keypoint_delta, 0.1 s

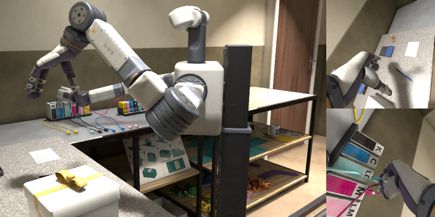R -581 317 1775, -25 5 97, -96 -16 -24, 0, tips 15 39 106, 19 54 109, 6 45 62, -10 43 56, -22 42 51. L -288 144 816, 0 100 0, 99 0 -11, 96, tips 15 12 123, 21 -106 124, 4 -106 125, -13 -107 122, -28 -104 102. Base. Camera 458, 0 22 98, 100 0 0

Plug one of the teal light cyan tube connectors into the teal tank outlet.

R502521505500502499500503499t505517489i504482487m500499501r500500500l500500500 L502501498499500501499499501 B500500500
